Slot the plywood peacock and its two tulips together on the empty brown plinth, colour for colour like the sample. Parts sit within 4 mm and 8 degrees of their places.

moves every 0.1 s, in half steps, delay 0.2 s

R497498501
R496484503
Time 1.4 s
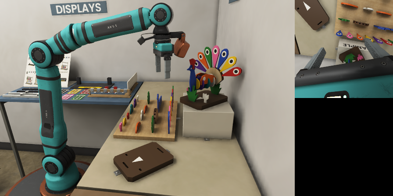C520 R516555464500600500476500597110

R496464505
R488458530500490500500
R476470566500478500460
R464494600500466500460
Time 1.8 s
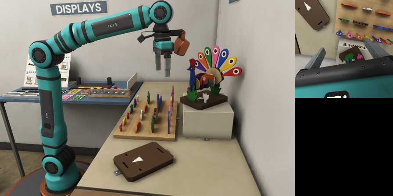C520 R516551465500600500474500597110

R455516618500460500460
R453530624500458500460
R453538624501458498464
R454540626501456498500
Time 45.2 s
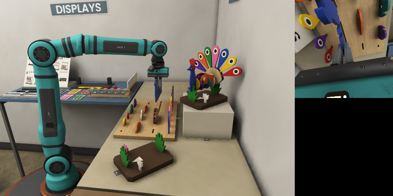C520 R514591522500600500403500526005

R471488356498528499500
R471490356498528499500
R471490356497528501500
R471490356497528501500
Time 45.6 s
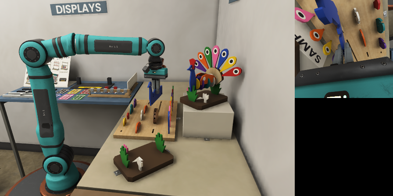C520 R510589499500600501409500541005

R473490355497528501500
R471490354498528499500
R471490356498528499500
R471490356498528499500
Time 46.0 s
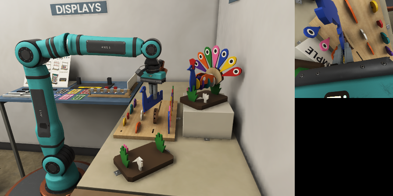C520 R505587475500600501417500555005

R471488356497528501500
R471488356497528501500
R471488356499530502500
R471490356500530500500
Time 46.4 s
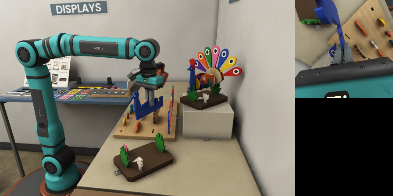C520 R501586451501600501426500568005

R471492356498528499500
R473496361497526501500
R478516388497522501500
R485538420497516501500
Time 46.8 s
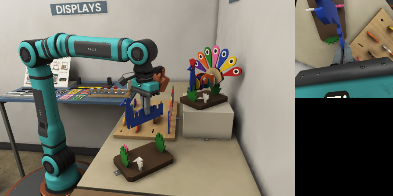C520 R497584427501600501439500579005

R490544456
R494536480
hold
R498508499
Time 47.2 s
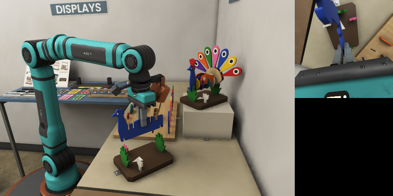C520 R494590414500600500446500584005

hold
hold
hold
hold
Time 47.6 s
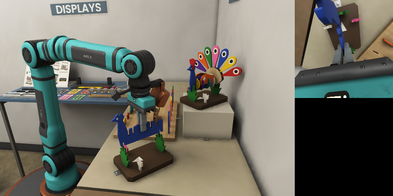C520 R494592414500600500446500584005

hold
R498498504
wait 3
R496500503
R496504503
R496512503
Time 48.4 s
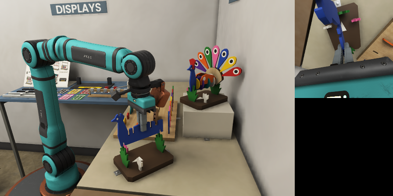C520 R494592414500600500446500584005

R496518503
R497522501
R499524502
R499524502
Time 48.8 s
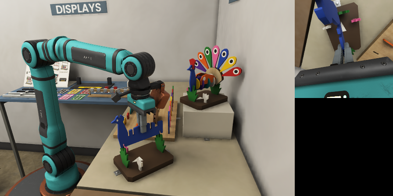C520 R494594414500600500446500584005

R499524502
R497522501
R497518501
hold
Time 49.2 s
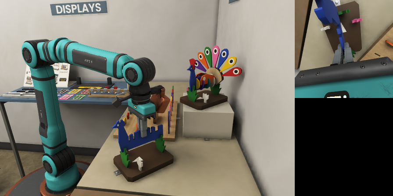C520 R494599414500600500446500584005

hold
hold
R497498501500500500517
hold
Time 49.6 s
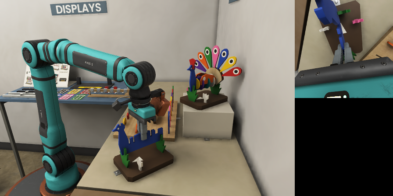C520 R494601414500600500446500584005

hold
hold
R497494501
R497474501
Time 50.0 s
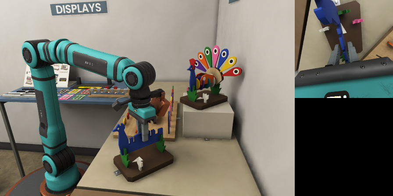C520 R494601414500600500446500584022

R498450504500502500500
R494428513502510501500
R490420522504522502500
R483440532503534504500
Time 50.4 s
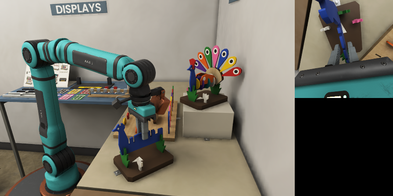C520 R494596414500600500446500584022

R479468541504542506508
R476492546504546506500
R476504546504548506500
R475508548504550506500
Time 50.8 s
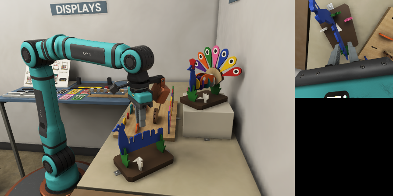C520 R492588420498600502464497593030

R477512549504550506500
R477510549505550504500
R478510547505550504500
R478510547505550504500
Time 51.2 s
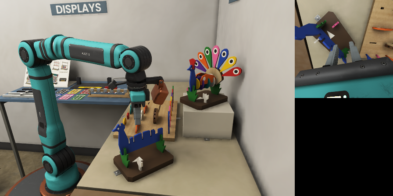C520 R488590427495600505492495599030

R477510549504550506500
R477510549504548506500
R477510549504548506500
R478510547504550506500
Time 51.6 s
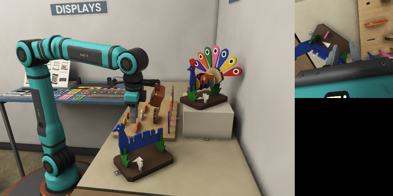C520 R485592435494599509521493598030

R477510549506550505500
R477510549505550504500
R477510549505550504500
R480510548504550506500
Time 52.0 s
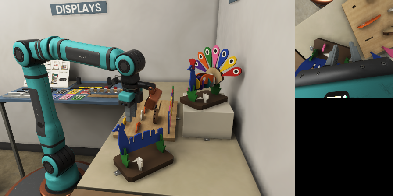C520 R481594444494599514551491586030

R480510548504550506500
R480512548504548506500
R480510548505548504500
R478510547505548504500
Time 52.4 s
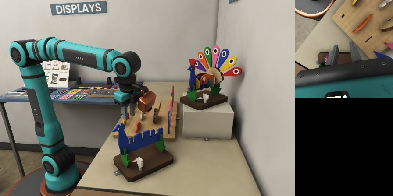C520 R478596451495598517571492570030

R478510547505550504500
R478512547506550507500
R480510548506550507500
R480510548506550507500
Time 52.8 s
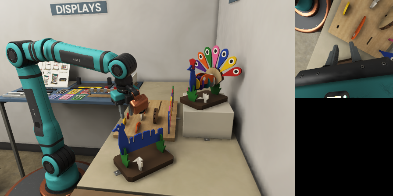C520 R475598458497598520588493547030

R480512548504550506500
R480514548504550506500
R480520548505548504500
R482534551505548504500
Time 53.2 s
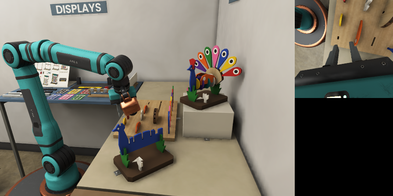C520 R471601467500597523599496516030

R482550553505548504500
R487568551503538504500
R493580543503526504500
R497570530
